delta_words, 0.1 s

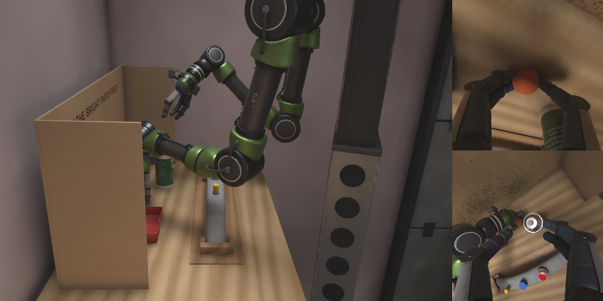R -177 336 1239, -48 88 -3, 38 24 90, 49, tips 0 -34 145, 12 33 146, -12 33 147. L -261 589 1143, 0 100 0, -31 0 95, 33, tips 0 24 144, 12 -26 146, -12 -27 147. Base. Camera 609, 1 35 94, 100 -4 0

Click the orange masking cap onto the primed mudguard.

R left 2 up 1 away 2 cw 1 open 1t500500500i500500500m500500500 L up 7 close 15t500479492i500519494m500520494 B500500500
